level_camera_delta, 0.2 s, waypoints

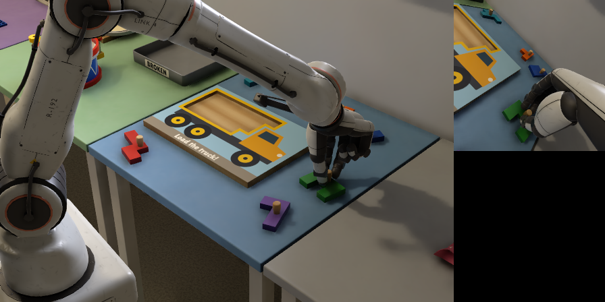R 186 835 1145, -1 100 -1, 52 1 86, 12, tips 22 50 176, 34 82 178, 9 83 178, -14 57 94, -30 55 85. Base. Camera 870, -1 56 83, 100 2 0

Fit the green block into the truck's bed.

R500503500500500500496t500499500i500493500m500496500r500500500l500500500 B500500500
